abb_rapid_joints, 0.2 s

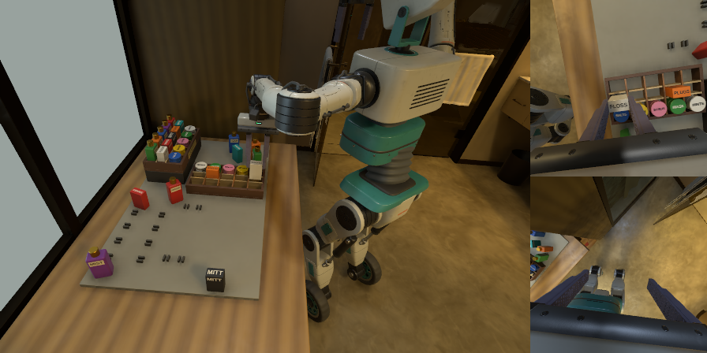R joints 152 20 -113 86 -34 99 -122, 362 -87 442, 0 0 -100, 0 -100 0, 128. L joints 70 118 -78 141 90 -87 167, 179 448 117, -11 9 -99, 59 81 0, 41. Torso joints 355. Base. Camera -470 880 664, 64 -47 -61, -55 -83 6
T_ROB_R: MoveAbsJ [152.0,20.0,-113.2,85.8,-33.8,98.8,-122.2], vmax, fine, tool0;
T_ROB_R: g_MoveTo 128.0;
T_ROB_L: MoveAbsJ [70.3,118.5,-77.8,140.8,89.7,-87.4,167.2], vmax, fine, tool0;
T_ROB_L: g_MoveTo 41.2;
Set_torso [354.7];
Set_base [0.0,0.0,0.0];

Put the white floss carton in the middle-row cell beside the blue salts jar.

T_ROB_L: MoveAbsJ [70.2,118.5,-78.0,140.8,89.5,-87.2,167.2], vmax, fine, tool0;
T_ROB_L: g_MoveTo 39.5;
